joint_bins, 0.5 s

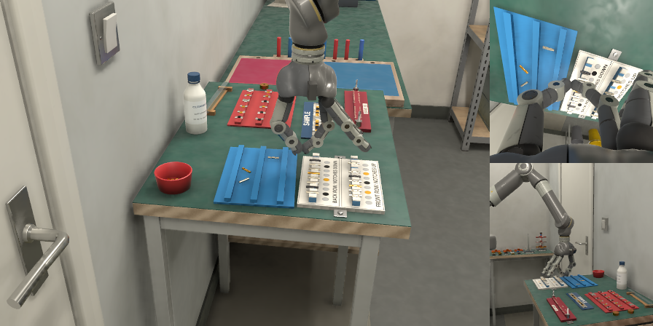R joints 7 44 -36 111 29 44 99, 473 -294 66, 0 0 -100, -100 -2 0, 0, tips 0 -12 174, 30 119 162, 0 8 175, -30 119 162. Torso joints 808. Base. Camera 636 616 536, -4 -87 -49, -100 5 -1

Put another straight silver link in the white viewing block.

128 134 143 105 105 136 92 8 128 124 129 128 131 126 128 133 131 128 132 125 128 128 128 128
